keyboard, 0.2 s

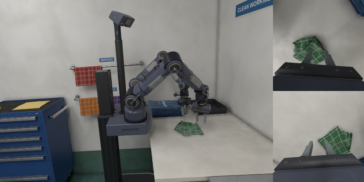R 398 490 1141, 3 99 11, -83 -4 56, 39. L 355 520 1382, -1 99 -14, 79 10 60, 39. Base. Camera 1420, -1 22 98, 100 7 0

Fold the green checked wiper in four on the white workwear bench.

R> a1 r7 s7 e7 l1 L> a9 q7 l1
